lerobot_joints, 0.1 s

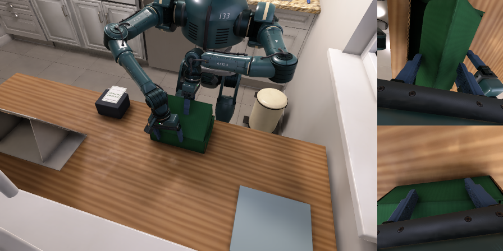R joints 91 18 -112 78 -76 60 54, 516 -38 867, -1 20 -98, 1 -98 -20, 90. L joints 92 18 -96 113 75 -86 6, 403 8 953, 26 0 -96, 96 1 26, 68. Torso joints 398. Base. Camera 1066 195 1621, -64 -18 -75, -30 95 3
{"right_j1.pos": 91.4, "right_j2.pos": 18.2, "right_j3.pos": -111.8, "right_j4.pos": 77.5, "right_j5.pos": -76.3, "right_j6.pos": 60.0, "right_j7.pos": 53.9, "right_grip.pos": 82, "left_j1.pos": 92.1, "left_j2.pos": 18.2, "left_j3.pos": -95.9, "left_j4.pos": 112.6, "left_j5.pos": 74.6, "left_j6.pos": -85.8, "left_j7.pos": 6.1, "left_grip.pos": 62, "t1.pos": 398.4, "forward.pos": 0.0, "left.pos": 0.0, "turn_left.pos": 0.0}

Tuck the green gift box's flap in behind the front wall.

{"right_j1.pos": 91.1, "right_j2.pos": 18.1, "right_j3.pos": -112.0, "right_j4.pos": 77.3, "right_j5.pos": -76.4, "right_j6.pos": 59.8, "right_j7.pos": 53.7, "right_grip.pos": 82, "left_j1.pos": 90.7, "left_j2.pos": 18.0, "left_j3.pos": -98.0, "left_j4.pos": 113.0, "left_j5.pos": 72.6, "left_j6.pos": -84.2, "left_j7.pos": 6.9, "left_grip.pos": 62, "t1.pos": 401.6, "forward.pos": 0.0, "left.pos": -0.1, "turn_left.pos": 0.0}
